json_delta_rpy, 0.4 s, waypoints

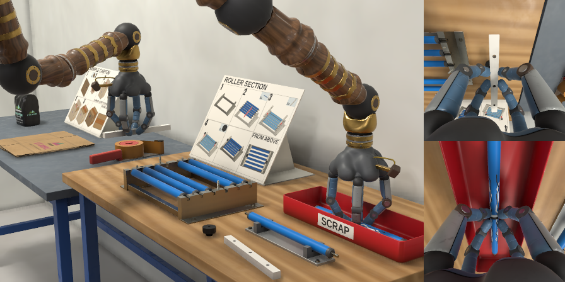R 782 -305 26, 0 0 -100, -71 70 0, 23, tips 0 -22 177, 20 2 177, 2 21 177, -20 -2 176. L 572 460 141, 0 0 -100, -71 70 0, 26, tips 0 22 177, 23 0 177, 0 -23 177, -23 0 178. Base. Camera -309 -1430 582, 51 83 -23, 85 -53 -2

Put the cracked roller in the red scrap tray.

{"right": {"position": {"x": -0.6, "y": 0.3, "z": 0.0}, "rotation": {"roll": 0.0, "pitch": 0.1, "yaw": 0.3}, "grip": 0.15, "thumb": {"thumb_x": 0.0, "thumb_y": -3.6, "thumb_z": 0.2}, "index": {"index_x": 4.3, "index_y": -0.3, "index_z": 0.2}, "middle": {"middle_x": -0.3, "middle_y": 4.1, "middle_z": 0.1}, "ring": {"ring_x": -4.2, "ring_y": 0.4, "ring_z": -0.1}}, "left": {"position": {"x": -0.1, "y": 0.1, "z": 0.3}, "grip": 0.06, "thumb": {"thumb_x": 1.0, "thumb_y": -7.9, "thumb_z": -4.0}, "index": {"index_x": -8.0, "index_y": 7.1, "index_z": -4.0}, "middle": {"middle_x": -6.4, "middle_y": 8.2, "middle_z": -4.2}, "ring": {"ring_x": 8.0, "ring_y": -6.9, "ring_z": -4.0}}, "base": {"forward": 0.1, "left": -0.2, "turn_left": 0.0}}
